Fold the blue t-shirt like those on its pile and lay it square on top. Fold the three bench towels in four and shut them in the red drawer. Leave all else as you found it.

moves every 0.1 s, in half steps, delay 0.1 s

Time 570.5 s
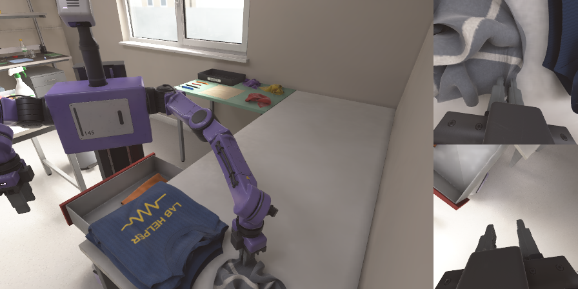C530 R363625380500600500533500406039e283564405 L522656358500600500454500589010e491586435

L500504500500500500497
hold
L500504500500500500504
hold
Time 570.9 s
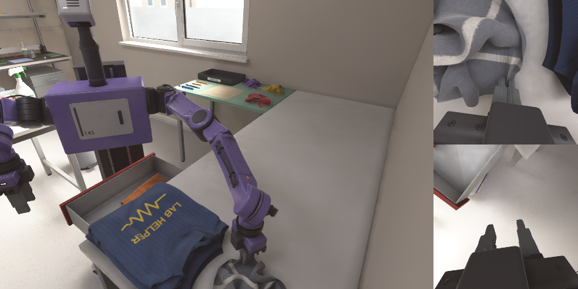C530 R364625380500600500533500406039e283564405 L522656358500600500454500589006e492586435

L502504501500500500495
hold
hold
L499504502
hold
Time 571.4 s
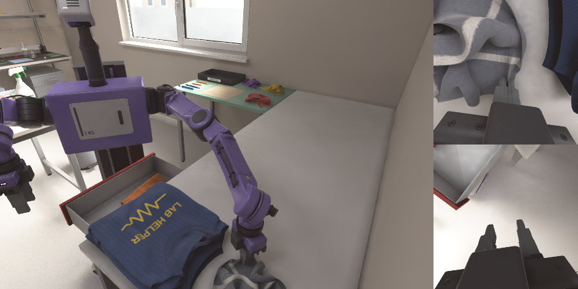C530 R363625380500600500533500406039e283564405 L522656358500600500454500589002e492586435

hold
hold
hold
R503498499 L503496503
R507494498 L508488507
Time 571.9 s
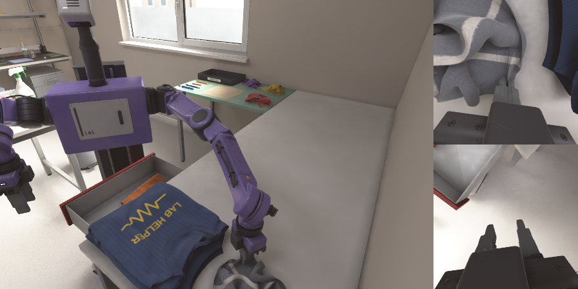C530 R364625380500600500533500406039e283564405 L522656358500600500454500589002e492585435

R513488498 L515476513
R520484498 L519470519
R526480498 L525472527
R534480498 L532482533
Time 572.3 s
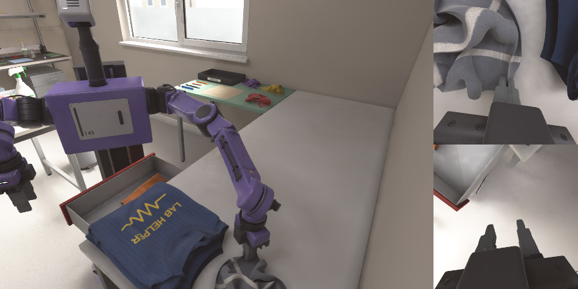C530 R367623380500600500533500406039e286561403 L525652361500600500454500589002e496581439

R539480497 L535490536
R540484500 L535494536
R534488500 L528496532
R525492499 L521496525
